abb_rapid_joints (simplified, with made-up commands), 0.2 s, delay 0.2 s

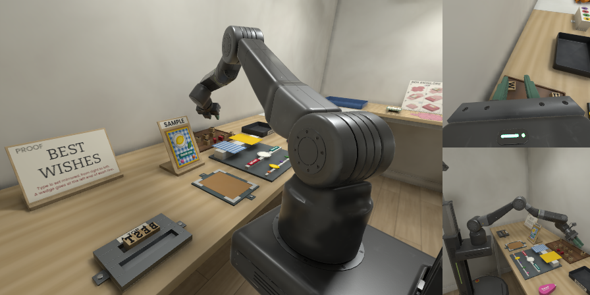R joints 19 74 31 130 -42 65, 845 -355 92, 40 -69 -61, -84 -54 5, 33. Torso joints 472. Base. Camera -80 370 380, 71 -60 -37, -64 -77 4
MoveAbsJ [19.5,73.8,31.3,129.5,-41.7,65.3], v10, fine, tool0;
g_MoveTo 33.3;
Set_torso [472.2];
Set_base [0.0,0.0,0.0];

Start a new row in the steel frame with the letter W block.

MoveAbsJ [19.5,80.6,22.2,132.2,-44.1,66.1], v200, fine, tool0;
